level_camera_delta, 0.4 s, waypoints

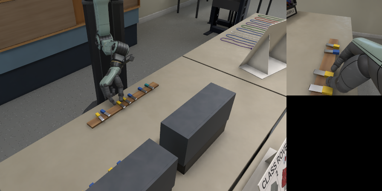R -130 726 920, 31 87 -39, -78 0 -62, 7, tips 21 37 149, 21 75 150, 8 52 89, -14 49 80. Base. Camera 754, 0 60 80, 100 0 0

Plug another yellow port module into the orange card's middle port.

R500503499500500500493t499505500i501494500m500500500r500500500 B500500500
